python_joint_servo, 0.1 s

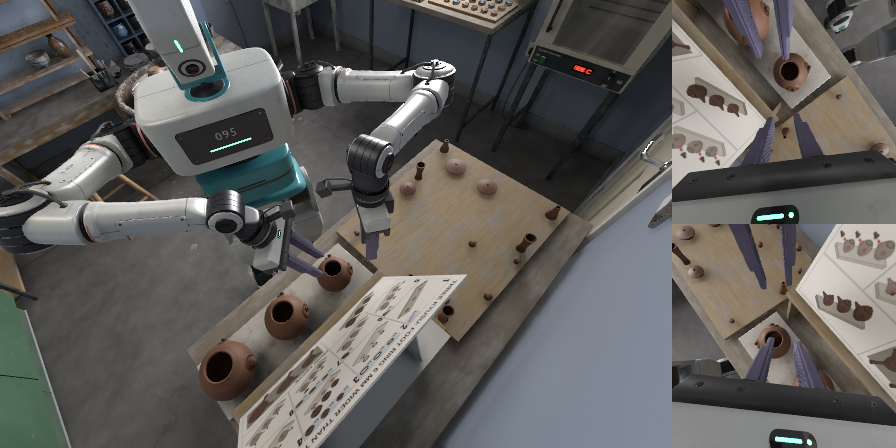R joints 112 18 -106 102 -77 49 17, 446 89 199, 17 46 -87, 91 -40 -3, 36. L joints 103 49 -88 105 -82 93 -45, 465 213 218, 10 -5 -99, -98 19 -11, 36. Torso joints 369. Base. Camera 766 70 836, -53 13 -84, 37 93 -9
right.servo_j([1.959, 0.306, -1.845, 1.786, -1.350, 0.851, 0.301])
right.gripper.move(0.036)
left.servo_j([1.803, 0.863, -1.541, 1.835, -1.426, 1.628, -0.780])
left.gripper.move(0.036)
torso.move(0.369)
base.move(0.000, 0.000, 0.000)

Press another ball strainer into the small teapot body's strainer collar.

right.servo_j([1.891, 0.277, -1.897, 1.836, -1.531, 0.676, 0.367])
left.servo_j([1.838, 0.948, -1.598, 1.851, -1.465, 1.694, -0.840])
torso.move(0.368)
